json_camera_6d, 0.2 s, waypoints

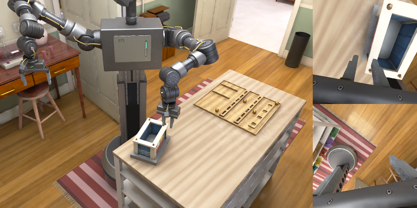R -613 -111 1439, -3 79 61, -99 6 -12, 110. L 58 107 1457, -3 80 60, -92 -25 29, 31. Base. Camera 1141, 3 -79 -61
{"right": {"position": [-0.613, -0.111, 1.439], "rotation": [0.132, 0.605, -0.785, -0.991, 0.058, -0.122], "gripper": 0.110}, "left": {"position": [0.058, 0.107, 1.457], "rotation": [-0.388, 0.546, -0.743, -0.921, -0.254, 0.295], "gripper": 0.031}, "base": [0.000, 0.000, 0.000]}

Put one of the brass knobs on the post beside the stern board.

{"right": {"position": [-0.612, -0.112, 1.439], "rotation": [0.132, 0.605, -0.785, -0.991, 0.056, -0.123], "gripper": 0.110}, "left": {"position": [0.100, 0.091, 1.495], "rotation": [-0.420, 0.538, -0.730, -0.907, -0.277, 0.318], "gripper": 0.031}, "base": [0.000, 0.000, 0.000]}
